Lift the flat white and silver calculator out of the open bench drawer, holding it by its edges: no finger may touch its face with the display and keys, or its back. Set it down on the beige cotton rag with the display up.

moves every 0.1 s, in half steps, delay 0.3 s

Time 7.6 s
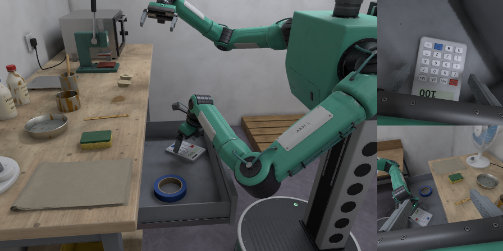C529 R466550535486543411401487510110e547577613 L496659486473594520560500580110e546616389

L502500498
L502504498502500500500
L500508500
L500508500
L500508500
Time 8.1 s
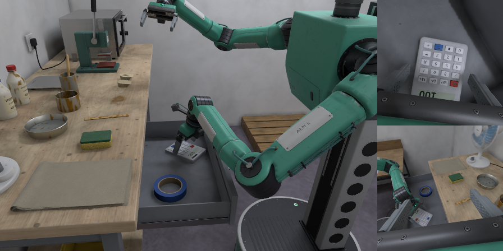C529 R466550535486543411401487510110e547577613 L496660486473594520560500580110e546617390

L500508500
L500508500
L500508500
L500508500
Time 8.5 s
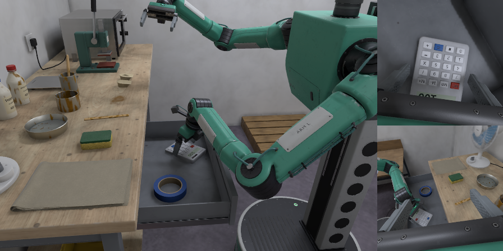C529 R466550535486543411401487510110e547577613 L495662487473594521560500580110e547617390

L500508500
L500504500
hold
hold
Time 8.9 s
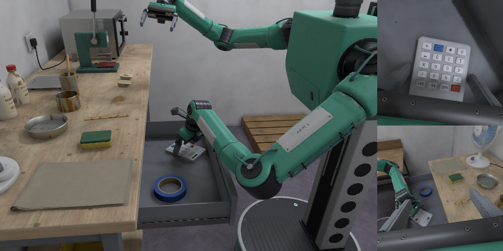C529 R466550535486543411401487510110e547577613 L495664487473594521560500580110e547618390

L502498498500500500495
hold
hold
L500498498500500500495
hold
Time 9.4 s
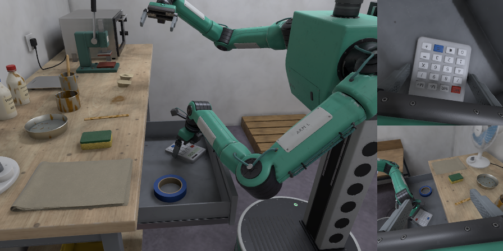C529 R466550535486543411401487510110e547577613 L495665487473594521560500580109e547618391

L502498498500500500495
hold
hold
hold
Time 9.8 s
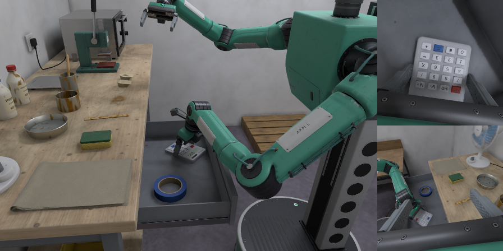C529 R466550535486543411401487510110e547577613 L495665487473594521560500580100e547618391

hold
L498490498
L496480499
L488464498
L482450497
L478444496
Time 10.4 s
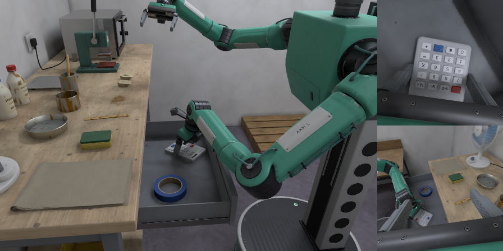C529 R466550535486543411401487510110e547577613 L494664487473594521560500580099e547618391

L476448496e485482507
L480462497
L488474498
hold
